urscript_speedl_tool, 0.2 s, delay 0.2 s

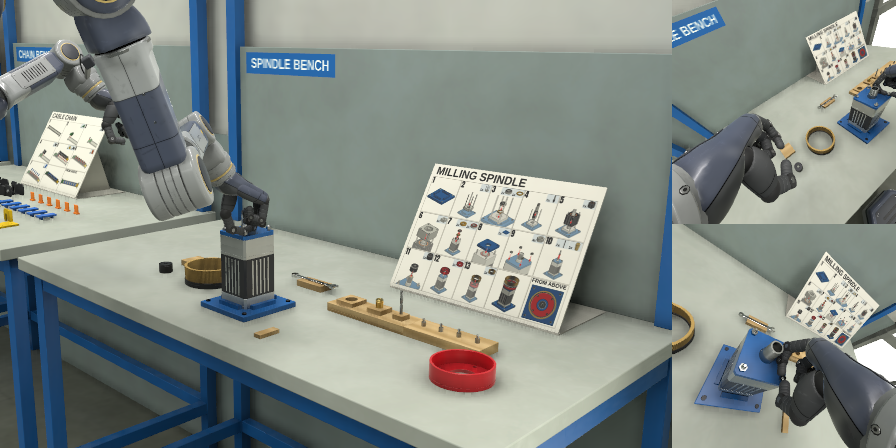R -173 373 1516, -1 100 0, 86 1 51, 0, tips 16 36 105, 27 54 108, 7 44 68, -10 40 60, -21 40 55. L -459 230 1774, 18 94 -29, -86 1 -51, 8, tips 18 -30 106, 18 -64 108, 6 -43 74, -10 -40 66, -21 -39 59. Base. Camera 1382, 0 22 98, 100 -1 0

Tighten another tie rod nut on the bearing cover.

speedl(in_tool([0.003, -0.004, 0.001, 0.02, -0.02, 1.85]), a=5) # right
rq_move(255) # right
set_thumb([0.005, -0.002, -0.002]) # right
set_index([0.000, 0.000, 0.000]) # right
set_middle([0.000, 0.000, -0.014]) # right
set_ring([0.000, 0.000, -0.008]) # right
set_little([-0.002, 0.004, -0.006]) # right
speedl(in_tool([-0.002, 0.001, 0.000, 0.00, 0.00, 0.00]), a=5) # left
rq_move(232) # left
set_thumb([0.000, 0.000, 0.000]) # left
set_index([0.000, 0.000, 0.000]) # left
set_middle([0.000, 0.000, 0.000]) # left
set_ring([0.000, 0.000, 0.000]) # left
set_little([0.000, 0.000, 0.000]) # left
set_base([0.000, 0.000, 0.00])
